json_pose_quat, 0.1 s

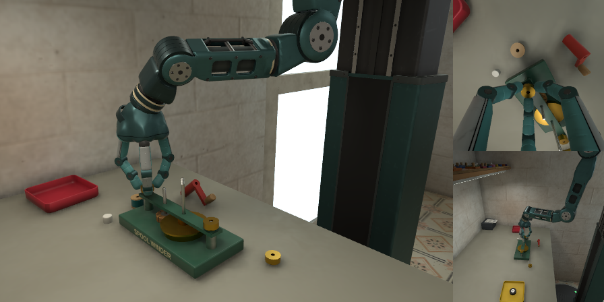R 433 -109 79, 0 0 -100, -67 74 0, 24, tips 0 -20 152, 18 10 152, -17 10 152. Base. Camera 628 484 340, -51 -80 -31, -84 54 0
{"arm": {"position": [0.433, -0.109, 0.079], "rotation": [0.000, -0.358, 0.934, 0.001], "gripper": 0.024, "thumb": [0.000, -0.020, 0.152], "index": [0.018, 0.010, 0.152], "middle": [-0.017, 0.010, 0.152]}, "base": [0.000, 0.000, 0.000]}

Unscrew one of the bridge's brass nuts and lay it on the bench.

{"arm": {"position": [0.434, -0.108, 0.079], "rotation": [0.001, -0.104, 0.995, 0.001], "gripper": 0.029, "thumb": [0.000, -0.023, 0.152], "index": [0.021, 0.012, 0.152], "middle": [-0.020, 0.012, 0.152]}}
